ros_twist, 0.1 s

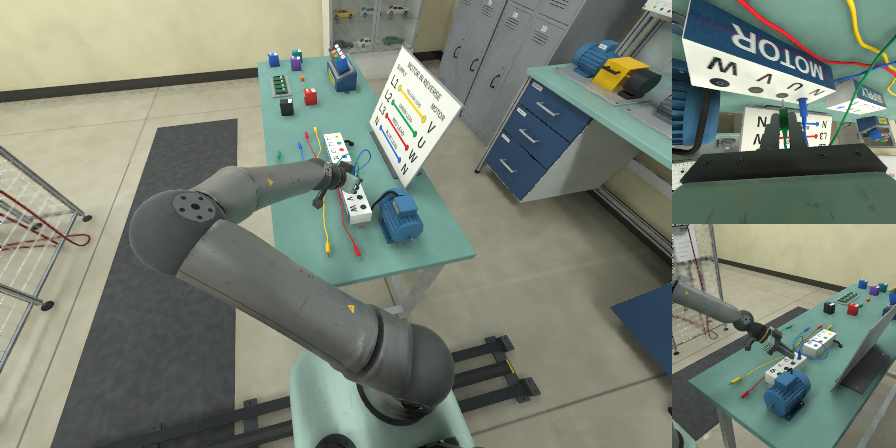R 570 -57 89, 47 -61 -64, 80 61 0, 12. Camera 5 134 652, 58 -13 -80, -22 -98 0

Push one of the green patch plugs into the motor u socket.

twist: {linear: {x: 0.000, y: 0.000, z: 0.000}, angular: {x: 0.00, y: 0.00, z: 0.00}}
gripper: {position: 0.000}
